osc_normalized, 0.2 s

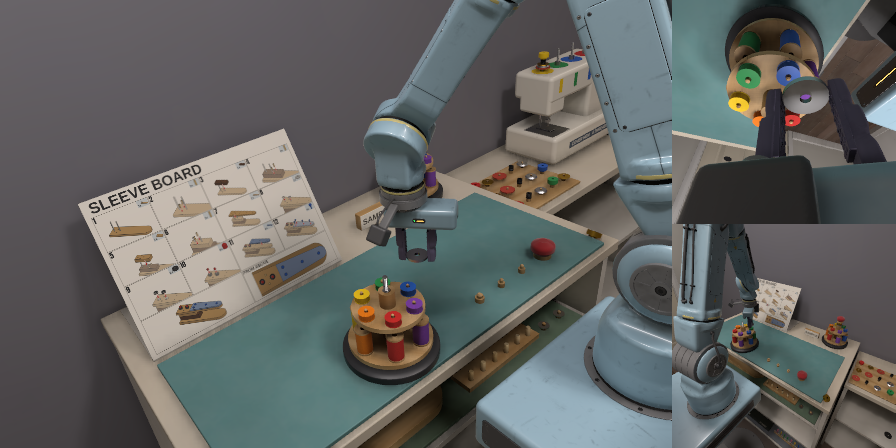R 384 138 173, 0 0 -100, -79 -61 0, 32. Camera -135 595 645, 72 -47 -51, -60 -79 -12

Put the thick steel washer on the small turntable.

[0.016, 0.182, 0.058, 0.000, 0.000, 0.000, 1.00]
